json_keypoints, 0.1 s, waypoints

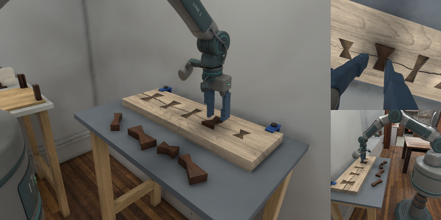R 732 97 69, 12 1 -99, -28 96 -2, 44. Base. Camera 248 -459 405, 43 80 -41, 89 -46 2
{"arm": {"points": [717.9, 95.5, 187.8, 741.1, 66.4, 69.4, 723.5, 127.6, 68.0]}, "base": [0.0, 0.0, 0.000]}

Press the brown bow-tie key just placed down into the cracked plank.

{"arm": {"points": [707.7, 90.1, 193.0, 743.5, 62.6, 77.3, 726.1, 123.7, 74.9]}, "base": [0.1, 0.0, 0.000]}
